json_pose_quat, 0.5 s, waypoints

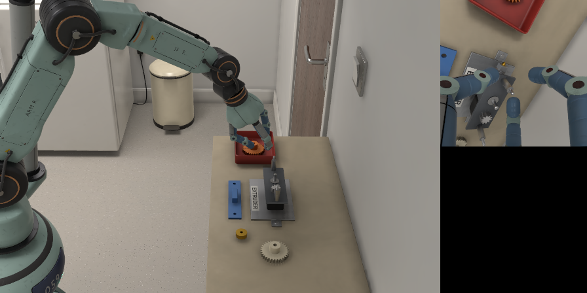R 471 354 122, 36 26 -89, 89 17 41, 40, tips 0 -28 146, 24 14 147, -24 14 147. Base. Camera 657 -823 890, -20 81 -55, 97 24 0
{"arm": {"position": [0.471, 0.354, 0.122], "rotation": [0.062, 0.604, 0.762, 0.223], "gripper": 0.040, "thumb": [0.000, -0.028, 0.146], "index": [0.024, 0.014, 0.147], "middle": [-0.024, 0.014, 0.147]}, "base": [0.000, 0.000, 0.000]}

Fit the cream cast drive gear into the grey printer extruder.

{"arm": {"position": [0.524, 0.193, 0.120], "rotation": [0.118, 0.606, 0.764, 0.186], "gripper": 0.039, "index": [0.025, 0.014, 0.147], "middle": [-0.025, 0.013, 0.147]}}
